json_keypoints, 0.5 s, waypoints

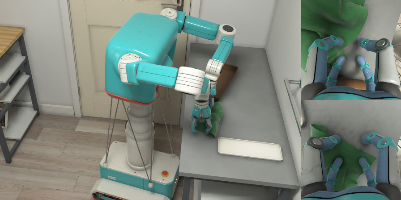R 367 -192 16, 11 -8 -99, -82 55 -14, 54, tips 0 -34 124, 35 0 123, 0 33 122, -35 0 123. L 341 -24 16, -11 -15 -98, -55 -81 19, 38, tips 0 26 123, 27 0 123, 0 -25 122, -26 0 123. Base. Camera 514 -1454 1114, -24 76 -60, 95 32 2
{"right": {"points": [353.2, -181.4, 134.9, 397.5, -211.9, 21.3, 336.4, -171.3, 10.8], "thumb": [0.0, -34.1, 123.6], "index": [34.7, 0.0, 123.2], "middle": [0.0, 33.4, 122.0], "ring": [-34.6, 0.0, 123.3]}, "left": {"points": [354.0, -5.8, 134.1, 325.4, -47.9, 21.7, 357.1, -0.9, 10.8], "thumb": [0.0, 26.4, 123.0], "index": [27.1, 0.0, 123.3], "middle": [0.0, -24.7, 122.0], "ring": [-26.1, 0.0, 123.2]}, "base": [0.0, 0.0, 0.000]}

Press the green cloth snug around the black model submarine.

{"right": {"points": [355.9, -193.5, 132.9, 401.6, -225.2, 19.8, 338.1, -182.9, 8.6], "thumb": [0.0, -34.3, 123.6], "index": [35.0, 0.0, 123.3], "middle": [0.0, 36.4, 123.9], "ring": [-34.9, 0.0, 123.4]}, "left": {"points": [345.6, 2.1, 131.8, 315.4, -42.0, 20.0, 349.7, 8.9, 8.1], "index": [27.0, 0.0, 123.6], "middle": [0.0, -29.7, 124.0], "ring": [-26.1, 0.0, 122.4]}, "base": [-0.6, -0.1, 0.001]}
